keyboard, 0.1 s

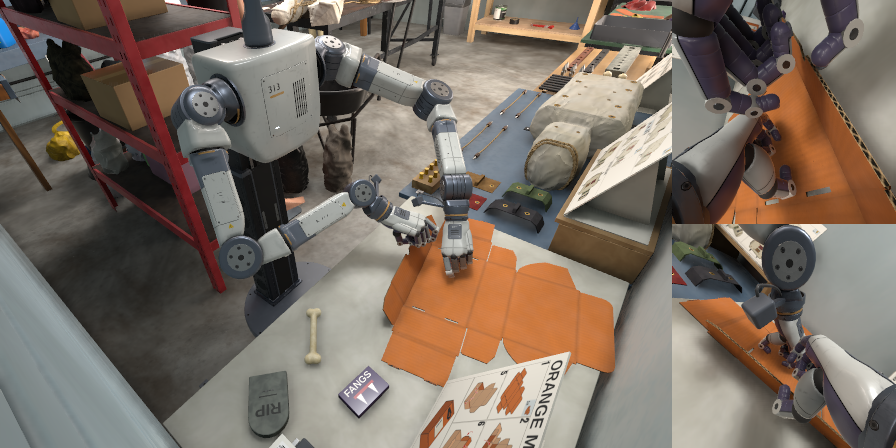R 184 711 735, 28 96 -7, 92 -29 -25, 20, tips 13 25 102, 16 78 107, 6 44 75, -10 40 66, -21 39 60. L 280 777 704, 20 98 -7, 29 1 96, 24, tips 13 -20 106, 17 -74 106, 6 -44 73, -9 -41 65, -22 -40 58. Base. Camera 1555, -3 65 76, 100 5 0

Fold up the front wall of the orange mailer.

L> z3
